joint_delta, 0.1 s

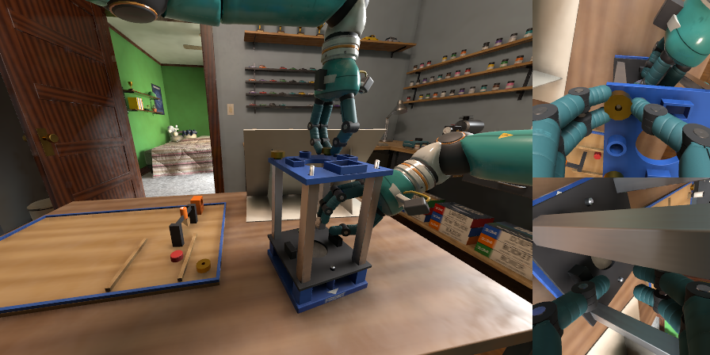R joints 72 33 -56 59 -59 71 97, 527 13 97, -23 78 -58, -17 56 81, 21, tips 0 -19 145, 12 19 146, -12 19 146. L joints 105 29 -70 58 -87 96 -89, 572 30 237, 1 0 -100, -78 -63 0, 16, tips 0 16 145, 12 -17 146, -12 -16 146. Torso joints 468. Base. Head 19 17. Camera 195 31 284, 90 32 -30, 33 -94 0

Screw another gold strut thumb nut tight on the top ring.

R499499499497499500498508t500493502i500500500m500500500 L498503504504499501207485t500486494i500510497m500511496 B500500500
